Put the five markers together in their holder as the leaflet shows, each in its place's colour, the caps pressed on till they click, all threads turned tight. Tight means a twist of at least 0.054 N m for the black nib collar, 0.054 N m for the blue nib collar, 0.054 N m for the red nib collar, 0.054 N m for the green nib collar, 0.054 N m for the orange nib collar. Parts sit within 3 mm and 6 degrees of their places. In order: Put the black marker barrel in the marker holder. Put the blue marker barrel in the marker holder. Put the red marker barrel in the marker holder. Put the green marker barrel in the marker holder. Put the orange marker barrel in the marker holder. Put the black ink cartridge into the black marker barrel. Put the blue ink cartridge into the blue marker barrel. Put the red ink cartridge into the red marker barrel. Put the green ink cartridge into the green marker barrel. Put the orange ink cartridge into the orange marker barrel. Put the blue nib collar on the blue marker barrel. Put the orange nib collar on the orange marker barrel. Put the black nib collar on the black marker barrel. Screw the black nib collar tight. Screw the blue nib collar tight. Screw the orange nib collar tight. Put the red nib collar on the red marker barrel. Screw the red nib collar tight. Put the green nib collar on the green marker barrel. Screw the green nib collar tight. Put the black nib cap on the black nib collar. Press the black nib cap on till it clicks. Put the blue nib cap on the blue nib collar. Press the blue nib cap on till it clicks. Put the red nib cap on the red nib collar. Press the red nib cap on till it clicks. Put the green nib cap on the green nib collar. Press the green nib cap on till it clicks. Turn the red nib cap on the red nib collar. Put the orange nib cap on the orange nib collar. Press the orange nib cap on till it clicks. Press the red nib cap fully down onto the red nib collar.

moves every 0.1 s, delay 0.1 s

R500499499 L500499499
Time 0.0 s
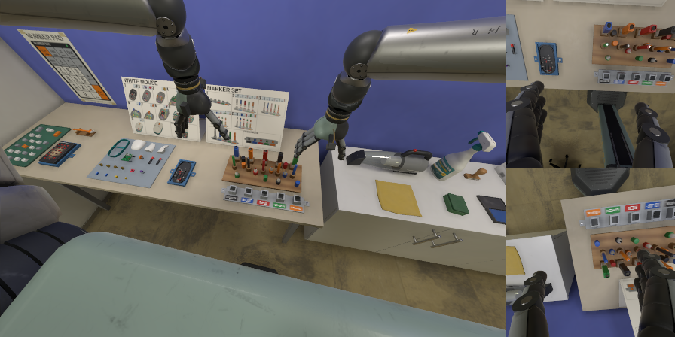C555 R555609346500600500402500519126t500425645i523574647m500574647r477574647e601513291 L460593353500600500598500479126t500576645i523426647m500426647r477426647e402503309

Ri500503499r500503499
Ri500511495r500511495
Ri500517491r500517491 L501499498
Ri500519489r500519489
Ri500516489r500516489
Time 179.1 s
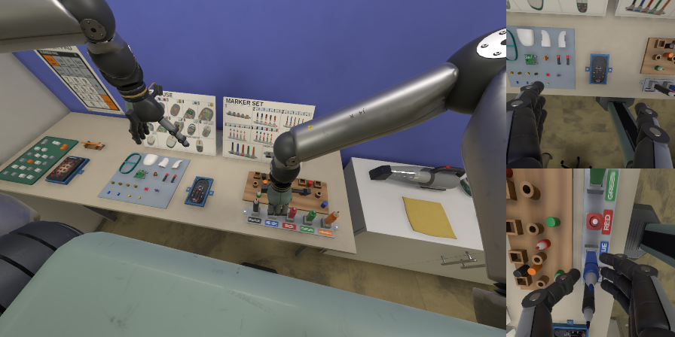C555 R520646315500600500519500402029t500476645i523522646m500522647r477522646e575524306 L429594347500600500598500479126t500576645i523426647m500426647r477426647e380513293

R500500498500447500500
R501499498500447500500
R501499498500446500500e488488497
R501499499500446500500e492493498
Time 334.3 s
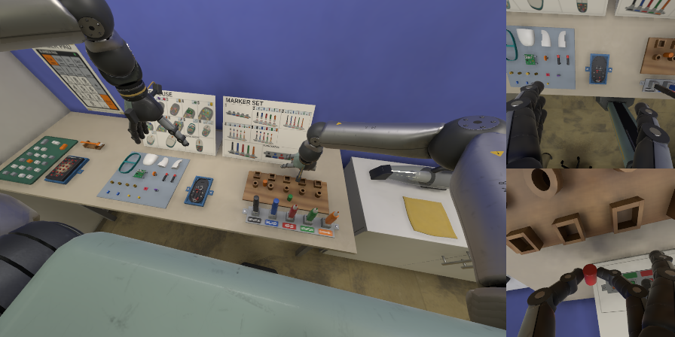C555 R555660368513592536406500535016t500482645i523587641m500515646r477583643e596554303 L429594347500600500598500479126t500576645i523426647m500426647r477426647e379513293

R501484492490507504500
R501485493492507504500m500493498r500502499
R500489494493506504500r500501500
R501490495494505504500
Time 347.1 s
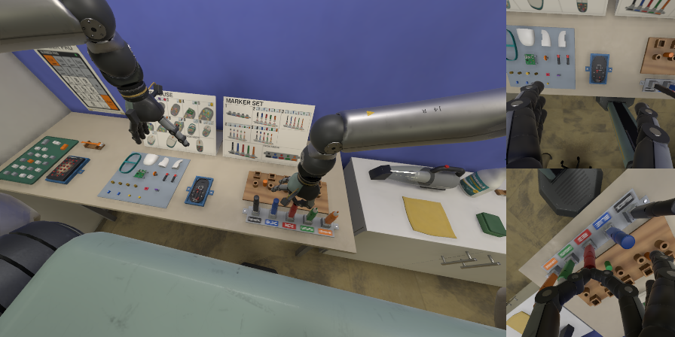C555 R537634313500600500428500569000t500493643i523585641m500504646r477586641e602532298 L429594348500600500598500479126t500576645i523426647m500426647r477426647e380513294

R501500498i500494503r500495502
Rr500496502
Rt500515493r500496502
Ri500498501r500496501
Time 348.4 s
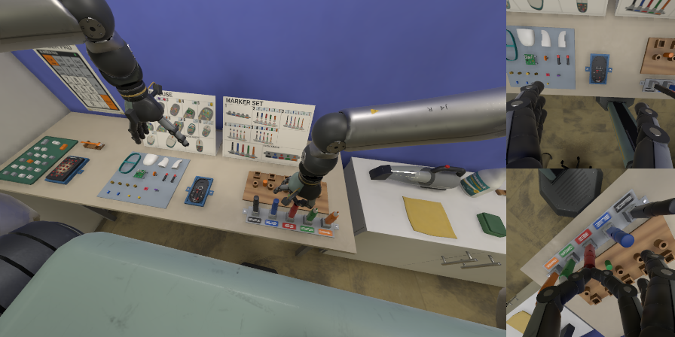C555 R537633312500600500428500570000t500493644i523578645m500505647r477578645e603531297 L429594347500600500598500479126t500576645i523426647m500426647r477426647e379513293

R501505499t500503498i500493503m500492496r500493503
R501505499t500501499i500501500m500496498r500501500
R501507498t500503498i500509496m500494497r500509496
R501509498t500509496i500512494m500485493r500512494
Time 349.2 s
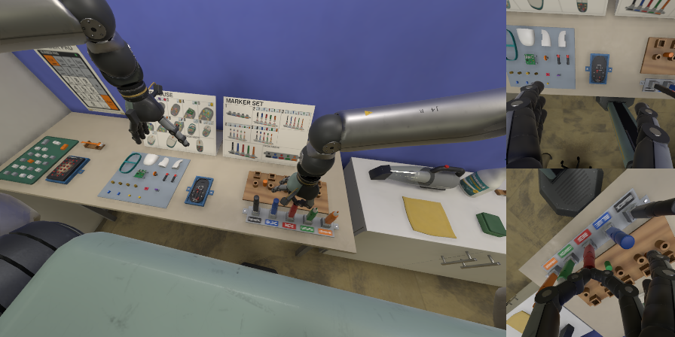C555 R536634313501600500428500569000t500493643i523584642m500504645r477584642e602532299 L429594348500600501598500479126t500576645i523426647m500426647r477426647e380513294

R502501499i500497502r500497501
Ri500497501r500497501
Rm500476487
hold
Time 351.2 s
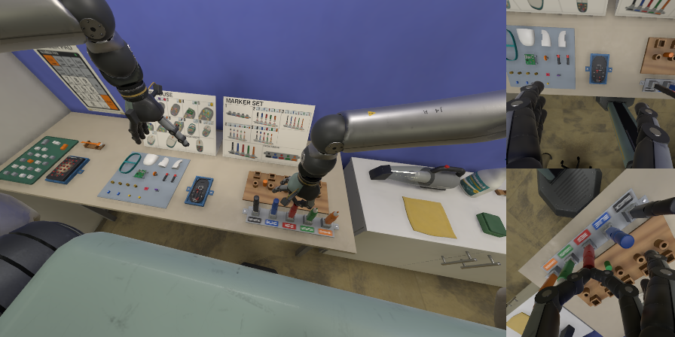C555 R537634313500600501429499570000t500492643i523583643m500505646r477583642e603533298 L429594348500600500598500479126t500576645i523426647m500426647r477426647e380513294

R502515498i500497501r500496502
R501500500500500500500t500514494i500496502m500476488r500496502
R502500499i500496502r500497501
Rr500498501
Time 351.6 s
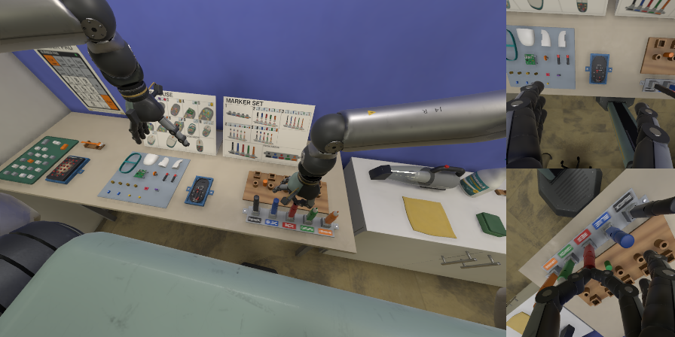C555 R537634313500600501428499570000t500493643i523580644m500505646r477580644e603533298 L429594348500600500598500479126t500576645i523426647m500426647r477426647e380513294

R501501497r500498501
hold
hold
Rt500515493
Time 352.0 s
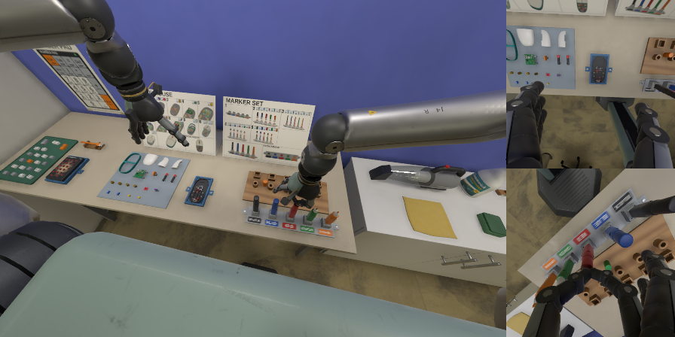C555 R536634313499600501429499570000t500493644i523578645m500504646r477578645e603533298 L429594347500600500598500479126t500576645i523426647m500426647r477426647e380513294

R502501498
R502499497499499499500e497495501
R502497496e497490500
R501497497i500499500
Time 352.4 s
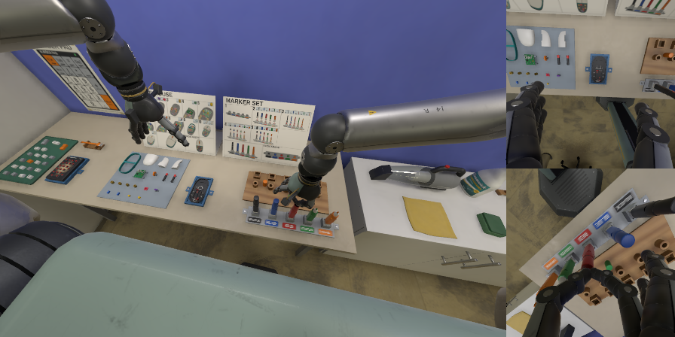C555 R537634312500600500428500569000t500493644i523578645m500505646r477578645e603532298 L429594347500600500598500479126t500576645i523426647m500426647r477426647e379513293

hold
hold
hold
hold
R501501500
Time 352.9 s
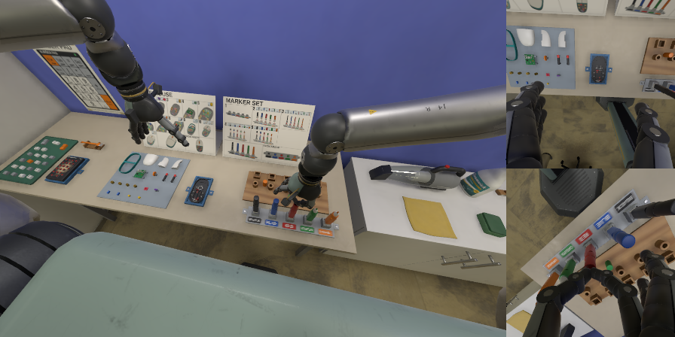C555 R537633312500600500428500569000t500493644i523577645m500505647r477578645e602530298 L429594347500600500598500479126t500576645i523426647m500426647r477426647e379513293

R501502500t500509496i500494502m500484492r500494502
R500504499500500501500t500502499i500494503m500494497
R500505499t500501499i500503499m500496498r500502499
R501507499t500501499i500510496r500510496
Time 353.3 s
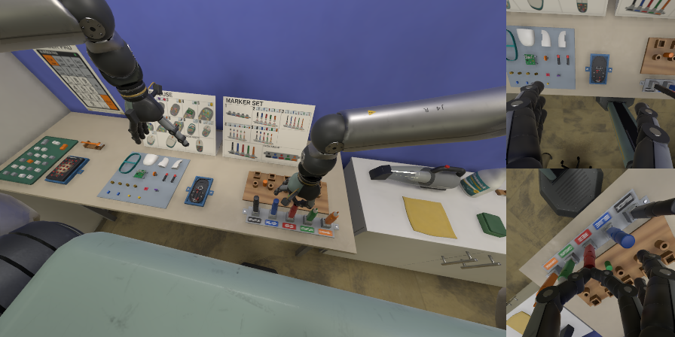C555 R537634312500600500428500569000t500492644i523573647m500505646r477573647e602531298 L429594347500600500598500479126t500576645i523426647m500426647r477426647e380513293

R502509499t500507497i500513494m500488494r500513494
R502511498t500513494i500508496m500480489r500508496
R502513498t500514493i500501500m500477487r500500499
R502515498t500514494i500496502r500496502
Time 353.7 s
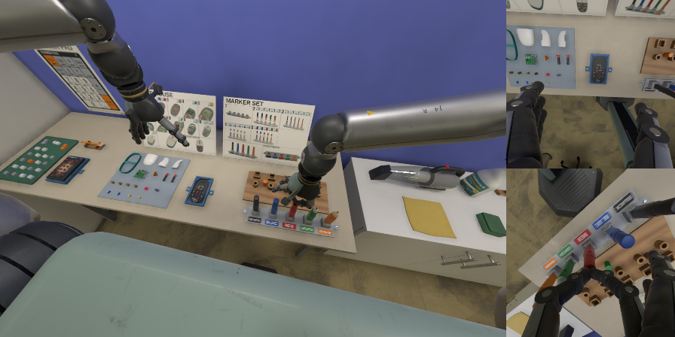C555 R537634313500600500428500569000t500493643i523585642m500505645r477585642e603531299 L429594348500600501598500479126t500576645i523426647m500426647r477426647e380513294

R502517498m500477488r500495503
R501500500500500500500r500496502
R502500499t500514495i500496501m500476488
Ri500497501r500498501
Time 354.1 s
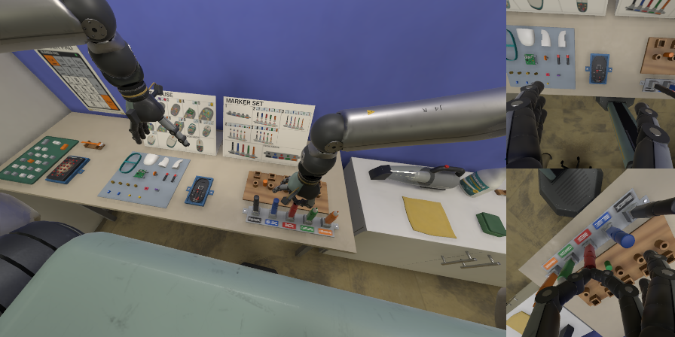C555 R537634313500600500428500569000t500493643i523581644m500505646r477579644e602531298 L429594348500600500598500479126t500576645i523426647m500426647r477426647e380513294

hold
hold
hold
Rr500499500
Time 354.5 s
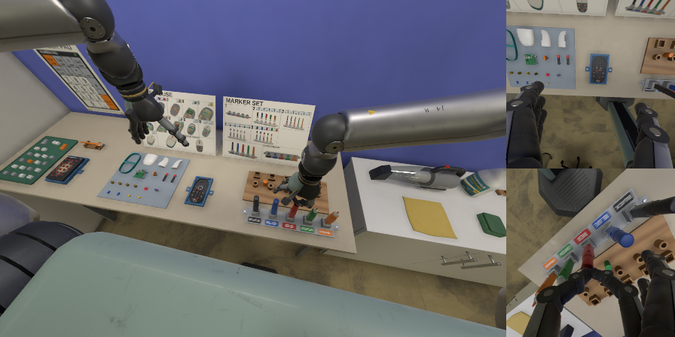C555 R537634313500600500428500569000t500494644i523578645m500505646r477578645e603531298 L429594347500600500598500479126t500576645i523426647m500426647r477426647e380513294

R501501498
R501499496
R502497496500501499500
hold
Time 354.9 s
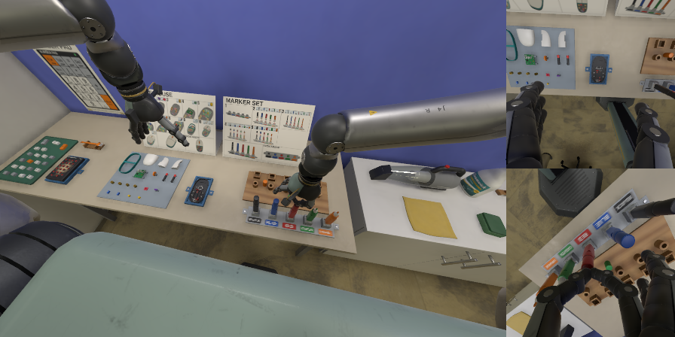C555 R537633312500600500428500570000t500494644i523578645m500505646r477577645e603531298 L429594347500600500598500479126t500576645i523426647m500426647r477426647e379513293

R500498498500500500500t500514493
hold
Ri500499501
Ri500500501m500476487r500501500
Rt500506496i500507497m500487492r500508497
R501500499500500501500t500491500i500514492m500505498r500517491
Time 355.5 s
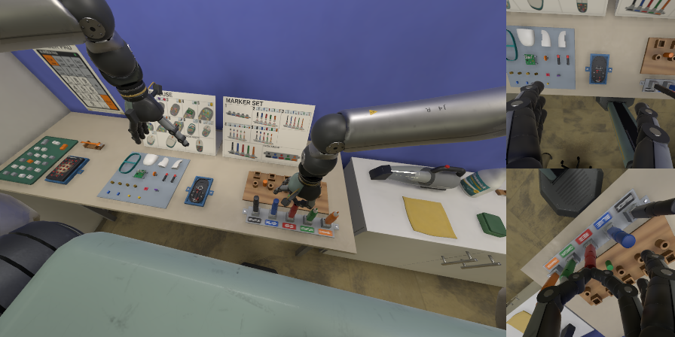C555 R537633312500600500428500570000t500494644i523578645m500505647r477578645e602531298 L429594347500600500598500479126t500576645i523426647m500426647r477426647e379513293

R501502498t500483501i500520487m500517500r500522485
R501505498t500483501i500516488m500518501
R501508499i500512491
R501510499
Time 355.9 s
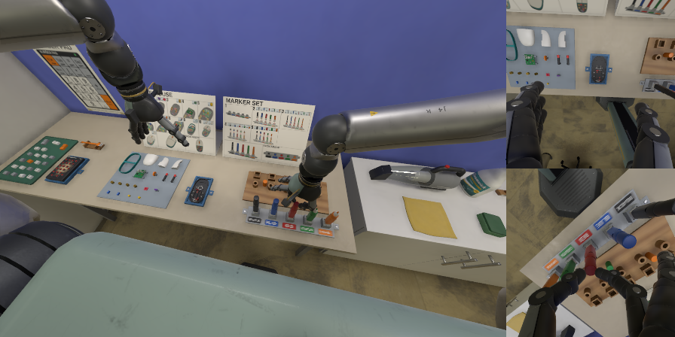C555 R537634312499600500428500570018t500481645i523597634m500517646r477599632e603532298 L429594347500600500598500479126t500576645i523426647m500426647r477426647e379513293

R501508499m500502500
R501505499t500499500
Rm500499500
Rt500501500
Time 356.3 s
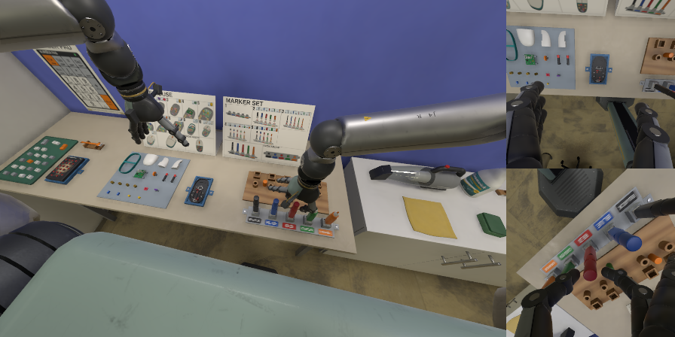C555 R537638312500600500428500570030t500475645i523603629m500523647r477602629e603534298 L429594347500600500598500479126t500576645i523426647m500426647r477426647e379513293

Rt500500501
Rt500503500m500497500
Rt500505500m500495500
Rt500506500m500495500
Rt500505500m500495500
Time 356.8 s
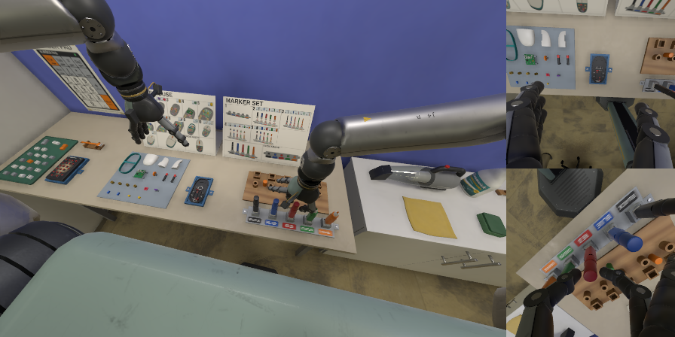C555 R537638312500600500428500570024t500478645i523603629m500519647r477602629e603534298 L429594347500600500598500479126t500576645i523426647m500426647r477426647e379513293

Rt500505500m500495500
Rt500505500m500495500
Rt500503499m500496499
Rt500506498i500498502m500490496r500497503
Rt500509496i500494505m500484493r500495504
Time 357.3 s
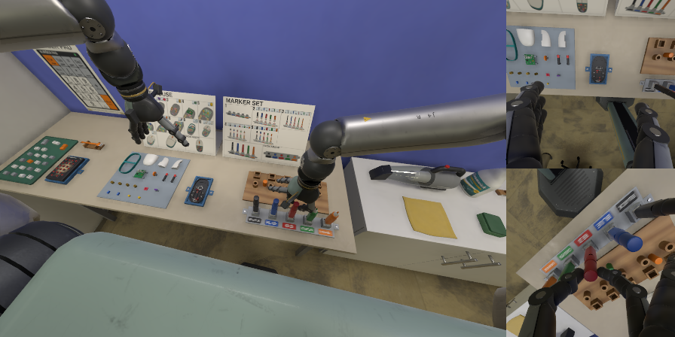C555 R537638312500600500428500570017t500482645i523603629m500517647r477602629e603534298 L429594347500600500598500479126t500576645i523426647m500426647r477426647e379513293

Rt500510496i500492507m500484493r500494505
Rt500512495m500483493r500494505
Rt500511496i500494505r500494505
Ri500494505r500493505
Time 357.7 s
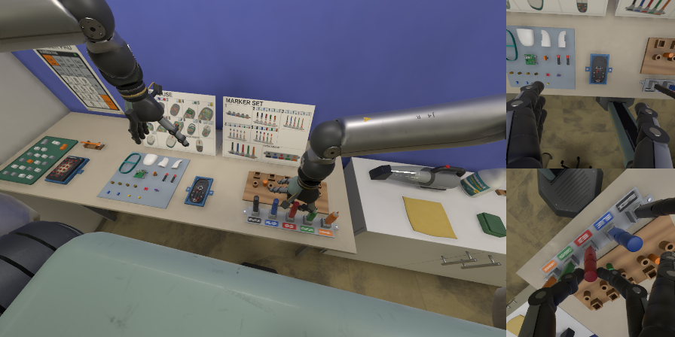C555 R537638312500600500428500570014t500483645i523596635m500515646r477596634e603534298 L429594347500600500598500479126t500576645i523426647m500426647r477426647e379513293

Ri500495504r500493504
Rr500493504
Ri500498501r500493504
R500498498r500493504
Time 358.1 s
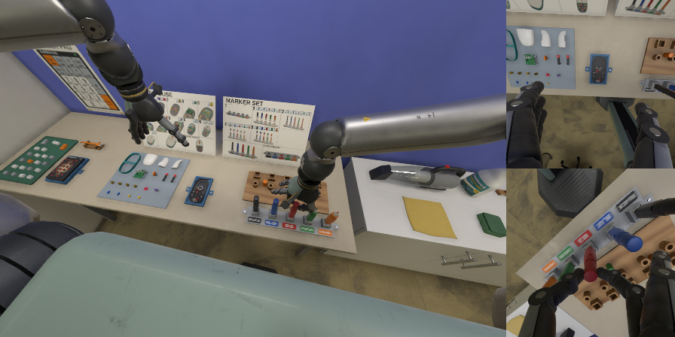C555 R537638312499600500428500570014t500483645i523590640m500515646r477588640e603534298 L429594347500600500598500479126t500576645i523426647m500426647r477426647e379513293

R500496499i500498501r500493504
R501496499i500497502r500494503
R501497499i500496502
hold
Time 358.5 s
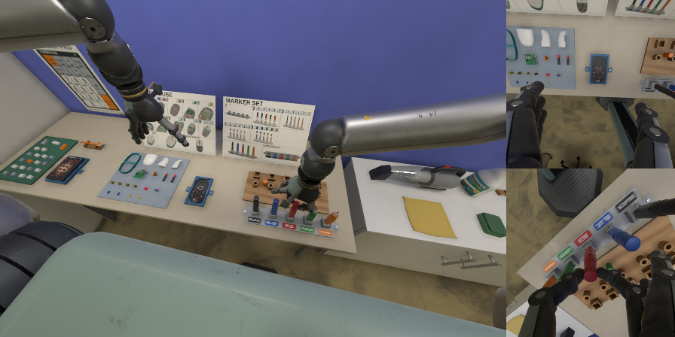C555 R537637312499600500428500570014t500483645i523587641m500515646r477580644e603534298 L429594347500600500598500479126t500576645i523426647m500426647r477426647e379513293

hold
Ri500497501r500499500
R501500498i500496502
R501502498
R501503499i500496502
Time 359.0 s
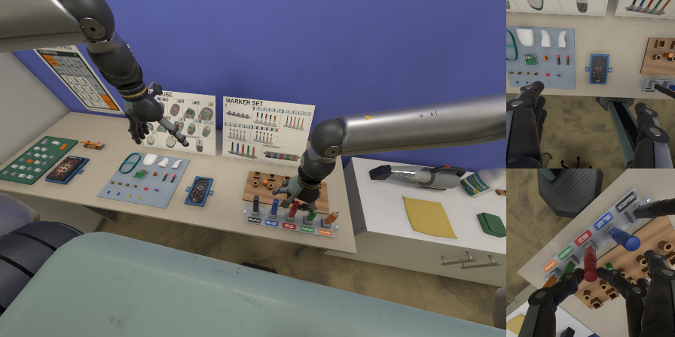C555 R537637312500600500428500570014t500483645i523581644m500515646r477577645e603534298 L429594347500600500598500479126t500576645i523426647m500426647r477426647e379513293

R501503499
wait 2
R500500499m500484494
Rt500505498m500492497
Rt500499500m500499500
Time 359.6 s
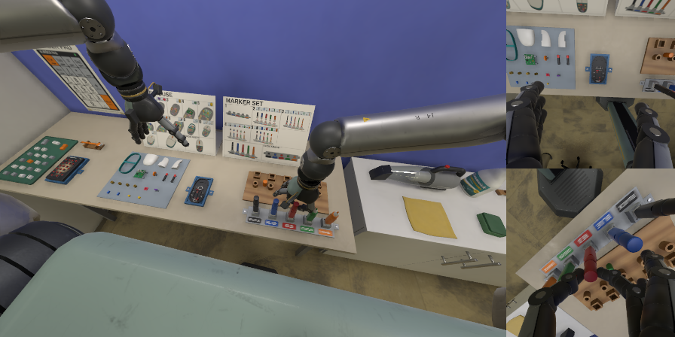C555 R537638312500600500428500570014t500483645i523578645m500515646r477577645e603535298 L429594347500600500598500479126t500576645i523426647m500426647r477426647e379513293

Rm500501500
Rt500499500
Rm500501500
Rt500498500m500501500
Rt500494500i500503498m500505500r500503499
Ri500514492m500506500r500512494
Rt500496500m500504500r500514492
Ri500514492r500514492
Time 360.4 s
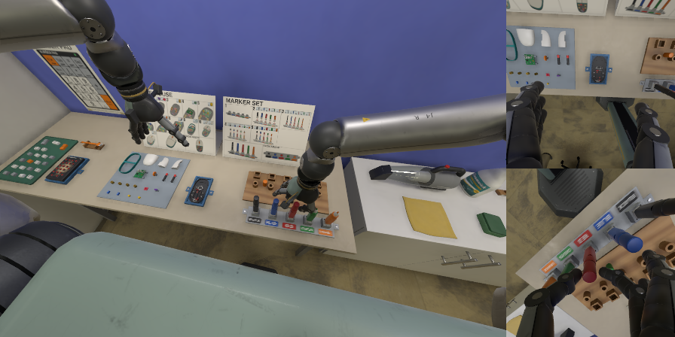C555 R537638312500600500428500570026t500477645i523582643m500521647r477581643e602535299 L429594347500600500598500479126t500576645i523426647m500426647r477426647e379513293

Ri500512491r500513491
Ri500509492r500510492
Ri500504496r500507494
Ri500505495
